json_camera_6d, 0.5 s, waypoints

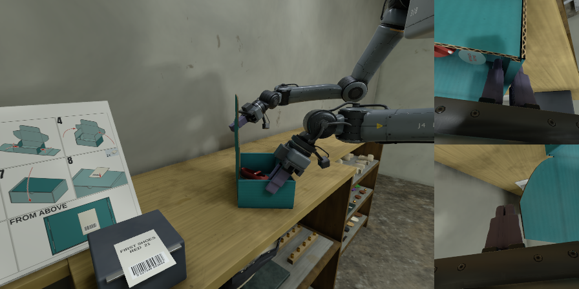R 67 -70 894, -77 60 -24, 45 24 -86, 1. L 150 116 605, -52 81 26, -5 27 -96, 15. Base. Camera 349, -1 -96 -28
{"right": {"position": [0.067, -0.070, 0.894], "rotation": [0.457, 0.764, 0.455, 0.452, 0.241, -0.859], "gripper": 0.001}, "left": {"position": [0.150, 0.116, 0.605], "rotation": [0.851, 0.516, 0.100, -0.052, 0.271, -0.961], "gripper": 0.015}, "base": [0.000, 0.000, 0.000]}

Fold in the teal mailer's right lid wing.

{"right": {"position": [0.084, -0.065, 0.874], "rotation": [0.457, 0.765, 0.454, 0.452, 0.240, -0.859], "gripper": 0.005}, "left": {"position": [0.153, 0.121, 0.606], "rotation": [0.842, 0.529, 0.103, -0.053, 0.271, -0.961], "gripper": 0.009}, "base": [0.000, 0.000, 0.000]}
